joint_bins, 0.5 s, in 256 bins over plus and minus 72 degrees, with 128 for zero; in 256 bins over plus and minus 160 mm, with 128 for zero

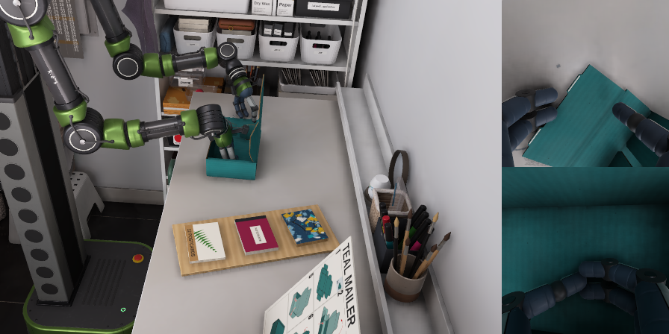R joints -13 6 92 43 -75 90, 557 -31 2, 31 11 -94, 6 -99 -10, 0, tips 0 -7 127, 12 2 130, -12 1 126. L joints 12 9 89 52 -75 103, 598 210 19, 24 -18 -95, 48 -83 28, 60, tips 0 39 137, 12 -38 138, -12 -38 138. Torso joints 747. Base. Camera 608 -1318 923, 0 81 -59, 100 3 5

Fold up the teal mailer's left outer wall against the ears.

128 128 128 128 128 128 0 128 128 128 128 128 128 128 128 128 127 127 131 127 128 131 122 128 128 128 128 128 128 128 128 129 128 128 128 128
